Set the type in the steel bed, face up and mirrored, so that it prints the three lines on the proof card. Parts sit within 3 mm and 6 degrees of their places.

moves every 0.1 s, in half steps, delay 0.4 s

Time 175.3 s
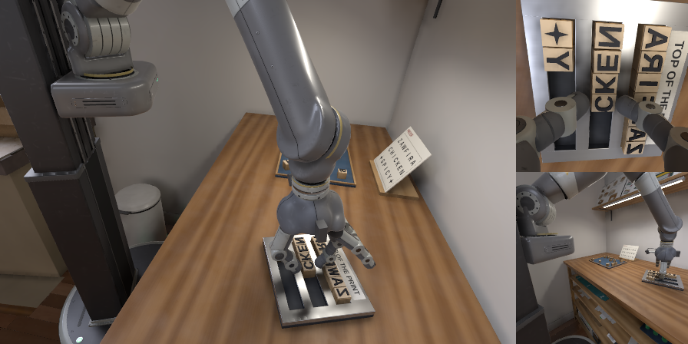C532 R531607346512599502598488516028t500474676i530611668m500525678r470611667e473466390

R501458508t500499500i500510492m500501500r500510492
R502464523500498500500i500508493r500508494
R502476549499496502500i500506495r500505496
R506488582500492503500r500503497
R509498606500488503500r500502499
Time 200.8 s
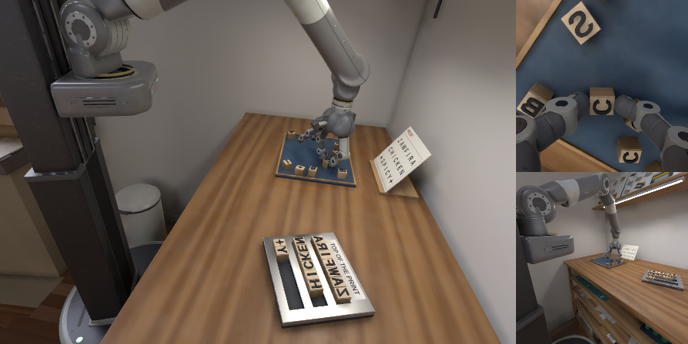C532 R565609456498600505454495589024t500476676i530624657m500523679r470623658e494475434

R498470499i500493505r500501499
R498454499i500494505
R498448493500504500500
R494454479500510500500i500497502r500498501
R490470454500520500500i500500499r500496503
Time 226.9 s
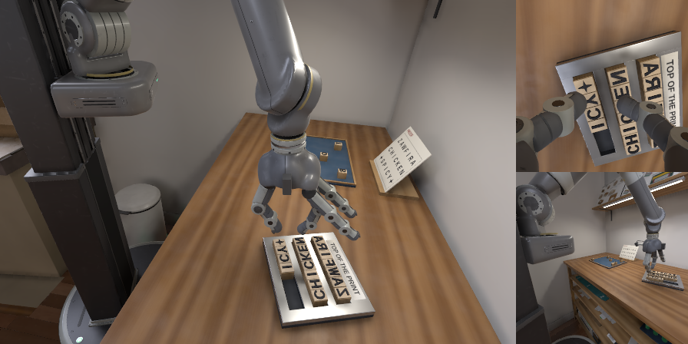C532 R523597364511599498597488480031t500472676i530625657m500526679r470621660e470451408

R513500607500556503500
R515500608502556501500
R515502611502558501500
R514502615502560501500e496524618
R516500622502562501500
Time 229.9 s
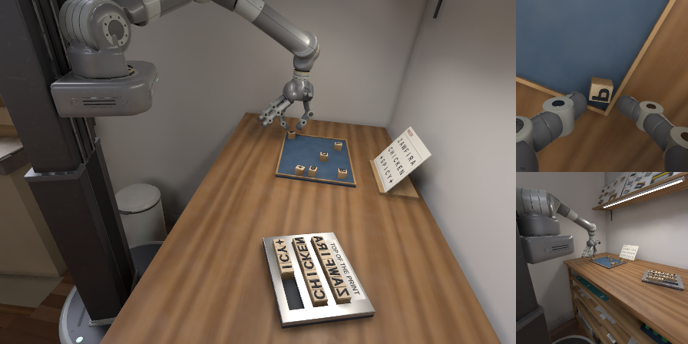C532 R541603511495600499403495478031t500472676i530625657m500526679r470625657e457489518

R500508500t500505500m500494500
R500504500t500506500
Rm500494500
Rt500502499m500497498
Rt500503498i500495504m500494497r500496504
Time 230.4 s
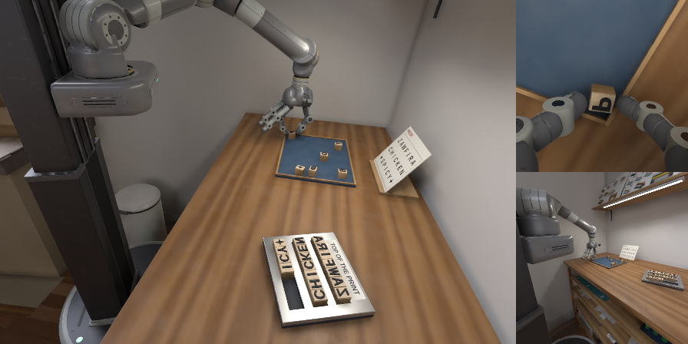C532 R541608511495600499403495478031t500472676i530625657m500526679r470625657e458493519

R500492500i500493506r500493506
R500480500t500504499i500493506m500493499r500493506
R498460499i500494505m500494499r500495504e492484501
R498448496499498502500i500493505r500495504
R499450486499492502500
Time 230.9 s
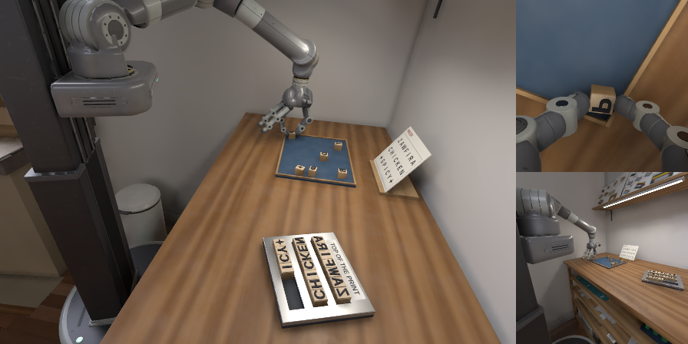C532 R541609511495600499403495478023t500475676i530624657m500522678r470624657e458493519

R496462468502484501500i500495503r500496503
R494478437502468501500
R491492410499452502500
R489500390499442502500
R486500382499438502500i500500501r500498501
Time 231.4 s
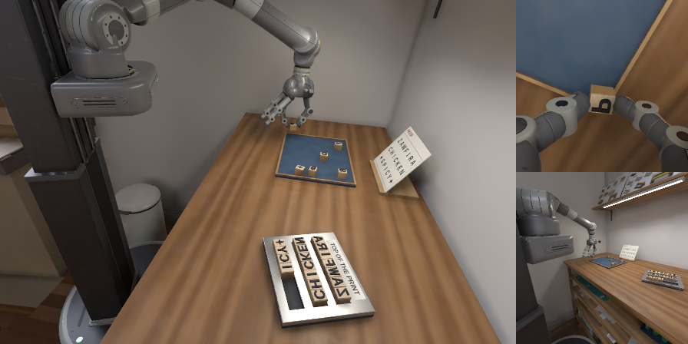C532 R541598510495600498403495475023t500476676i530613666m500521679r470615665e456487518

R484500378499436502500
R486500379499436502500
R486498379499436502500i500499500r500499501
R486498379497436500500i500501499
R486500379497436500500
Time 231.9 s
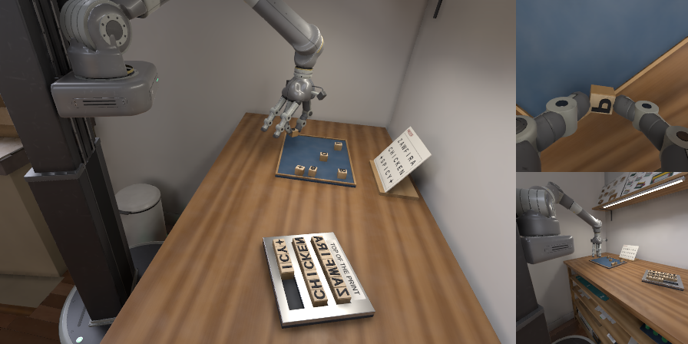C532 R539596484496600496425494434023t500476676i530611667m500521679r470613666e461474507

R484500378497436500500i500499500
R484498378497436500500
R486498379497436500500
R486500379499438502500
R486500379497438500500
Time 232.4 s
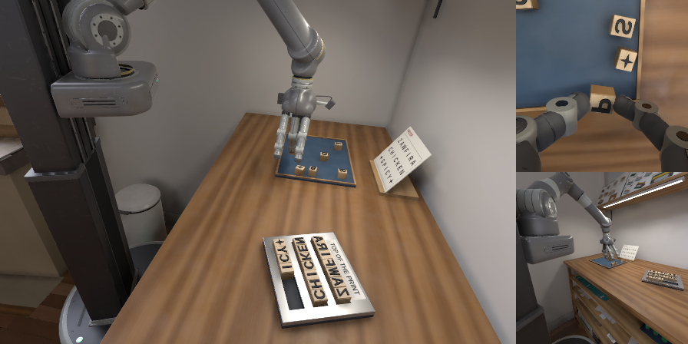C532 R535596450498600493478493403023t500476676i530612667m500521679r470611668e470461487

R486498382497438500500
R485498389498440499500
R486498390498442499500
R486500388498442499500
R488500389500442500500
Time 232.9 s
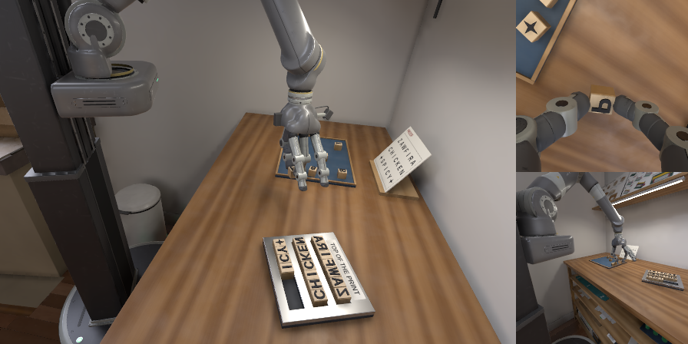C532 R531596416503600492539491408023t500476676i530609668m500521679r470611668e476452459

R485498389500442500500
R486498388498442499500e483508401
R486500388500442497500e480512404
R488500389500442497500e475518401
R485500386500442497500
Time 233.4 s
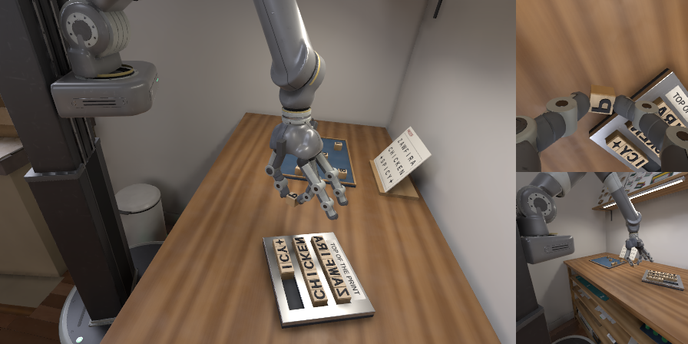C532 R527596385508600494583490445023t500476676i530609668m500521679r470611668e475450429

R486502390500444497500
R489510411498454499500
R494516439498468499500
R496518470500484500500
R498518490500494500500
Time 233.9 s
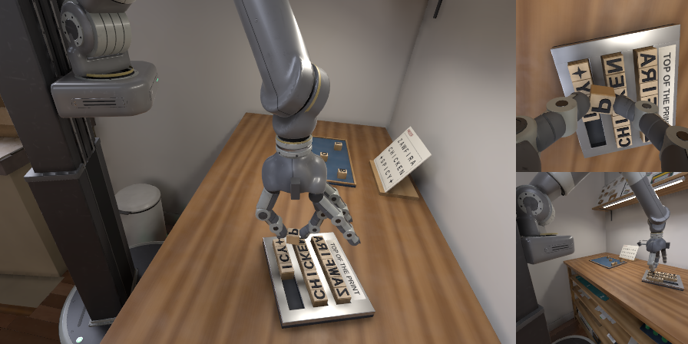C532 R523596353511599499599489499023t500476676i530609668m500521679r470611668e469454401

R500512497
R500506500
hold
hold
R502510501498498499500
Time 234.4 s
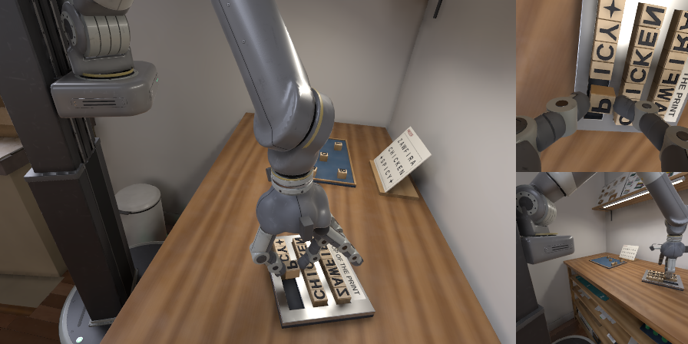C532 R522600339511599503596488525023t500476676i530609668m500521679r470611668e466461388

R502520501498496499500
R500520500500496500500
R500516500
R499514502
R499510502
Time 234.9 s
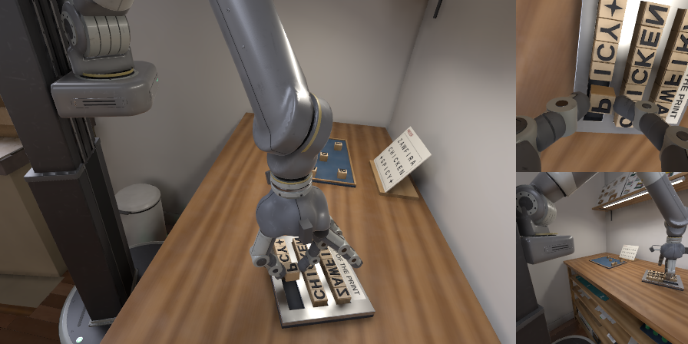C532 R522601339512599502596488526023t500476676i530609668m500521679r470611668e466462387

R499506502
R497504503
R497504503
R499504502
hold
